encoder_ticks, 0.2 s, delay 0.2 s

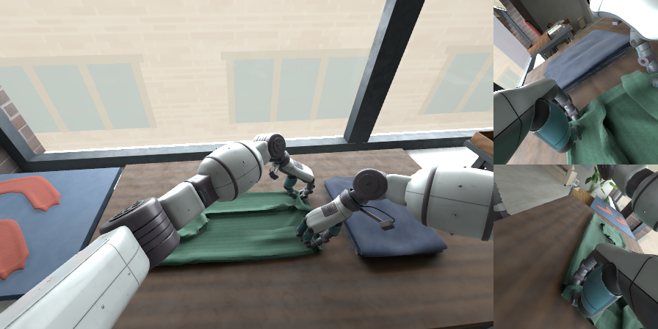R joints 86 65 -92 105 108 -48 -66, 569 -259 822, 1 0 -100, 1 100 0, 4, tips 23 51 148, 29 73 152, 6 77 152. L joints 80 0 -66 54 79 -62 -49, 767 -249 821, 0 -1 -100, 0 100 -1, 4, tips 23 -50 148, 30 -72 152, 6 -77 152. Torso joints 497. Base. Head -5 40. Camera 189 -7 1474, 76 -7 -64, -9 -100 0
3029,2789,1002,3244,3282,1504,1302,4,23,51,148,29,73,152,6,77,152,2956,2045,1297,2662,2946,1342,1487,4,23,-50,148,30,-72,152,6,-77,152,497,0,0,2048,1990,2504

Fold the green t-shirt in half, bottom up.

3027,2782,1001,3244,3275,1507,1310,0,24,65,144,29,61,148,6,70,150,2953,2050,1299,2662,2947,1341,1482,0,24,-64,144,30,-59,148,6,-69,151,497,0,0,2048,1990,2504
